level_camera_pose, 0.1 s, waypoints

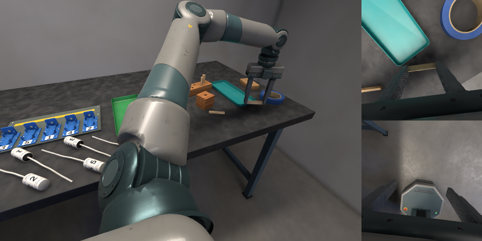R 415 284 127, 0 100 0, 31 0 -95, 128. L 338 377 654, 0 100 0, 99 0 -11, 69. Camera 1271, 0 60 80, 100 0 0
R604571282500600500531500405128 L584594413500600500599500489069

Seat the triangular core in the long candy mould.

L563588426500600500599500484059
